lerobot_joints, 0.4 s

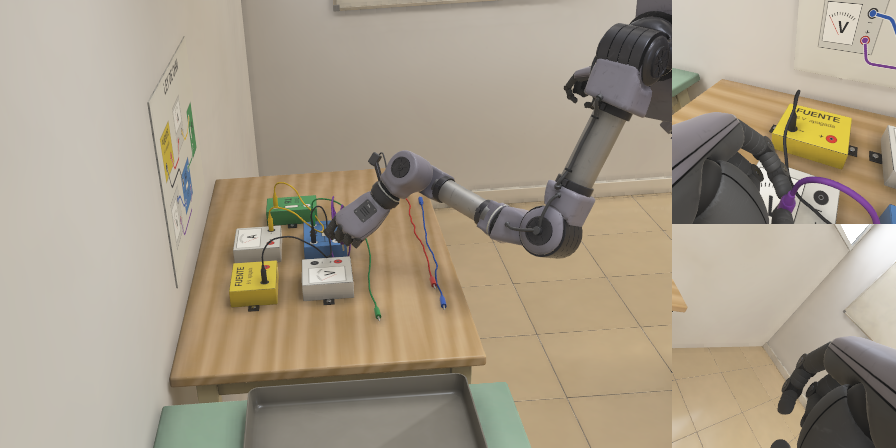R joints 0 14 131 0 -83 14, 469 -341 209, 21 -9 -97, 96 -15 22, 10, tips 16 28 109, 22 64 110, 5 43 74, -11 40 66, -27 37 60. L joints 4 25 97 -8 -70 105, 531 495 114, 57 -13 -81, -8 -99 10, 0, tips 14 -35 108, 22 -55 110, 5 -45 62, -12 -43 55, -28 -40 51. Torso joints 599. Base. Camera -687 1611 918, 67 -61 -42, -69 -72 -6
{"right_j1.pos": 0.2, "right_j2.pos": 13.9, "right_j3.pos": 130.7, "right_j4.pos": 0.0, "right_j5.pos": -82.8, "right_j6.pos": 14.4, "right_grip.pos": 11, "right_thumb_x.pos": 15.5, "right_thumb_y.pos": 28.4, "right_thumb_z.pos": 108.7, "right_index_x.pos": 22.4, "right_index_y.pos": 63.9, "right_index_z.pos": 109.8, "right_middle_x.pos": 5.0, "right_middle_y.pos": 43.3, "right_middle_z.pos": 74.3, "right_ring_x.pos": -11.3, "right_ring_y.pos": 40.0, "right_ring_z.pos": 65.9, "right_little_x.pos": -27.0, "right_little_y.pos": 37.3, "right_little_z.pos": 59.5, "left_j1.pos": 4.3, "left_j2.pos": 24.8, "left_j3.pos": 96.7, "left_j4.pos": -8.0, "left_j5.pos": -70.1, "left_j6.pos": 104.6, "left_grip.pos": 0, "left_thumb_x.pos": 13.8, "left_thumb_y.pos": -35.0, "left_thumb_z.pos": 108.1, "left_index_x.pos": 21.6, "left_index_y.pos": -55.1, "left_index_z.pos": 109.8, "left_middle_x.pos": 5.0, "left_middle_y.pos": -44.7, "left_middle_z.pos": 62.5, "left_ring_x.pos": -11.8, "left_ring_y.pos": -42.9, "left_ring_z.pos": 55.4, "left_little_x.pos": -27.7, "left_little_y.pos": -40.1, "left_little_z.pos": 50.9, "t1.pos": 598.8, "forward.pos": 0.0, "left.pos": 0.0, "turn_left.pos": 0.0}

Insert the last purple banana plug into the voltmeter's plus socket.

{"right_j1.pos": 0.3, "right_j2.pos": 13.8, "right_j3.pos": 130.7, "right_j4.pos": 0.0, "right_j5.pos": -82.8, "right_j6.pos": 14.3, "right_grip.pos": 11, "right_thumb_x.pos": 15.4, "right_thumb_y.pos": 27.8, "right_thumb_z.pos": 108.7, "right_index_x.pos": 22.5, "right_index_y.pos": 63.9, "right_index_z.pos": 109.9, "right_middle_x.pos": 5.0, "right_middle_y.pos": 43.1, "right_middle_z.pos": 73.8, "right_ring_x.pos": -11.6, "right_ring_y.pos": 40.0, "right_ring_z.pos": 66.0, "right_little_x.pos": -27.3, "right_little_y.pos": 37.5, "right_little_z.pos": 59.2, "left_j1.pos": 1.4, "left_j2.pos": 24.2, "left_j3.pos": 92.5, "left_j4.pos": -9.6, "left_j5.pos": -56.9, "left_j6.pos": 113.6, "left_grip.pos": 0, "left_thumb_x.pos": 17.3, "left_thumb_y.pos": -49.4, "left_thumb_z.pos": 100.5, "left_index_x.pos": 20.6, "left_index_y.pos": -40.1, "left_index_z.pos": 99.3, "left_middle_x.pos": 5.0, "left_middle_y.pos": -44.2, "left_middle_z.pos": 62.9, "left_ring_x.pos": -11.6, "left_ring_y.pos": -42.3, "left_ring_z.pos": 55.9, "left_little_x.pos": -27.4, "left_little_y.pos": -39.6, "left_little_z.pos": 51.1, "t1.pos": 598.8, "forward.pos": 0.0, "left.pos": 0.1, "turn_left.pos": 0.0}
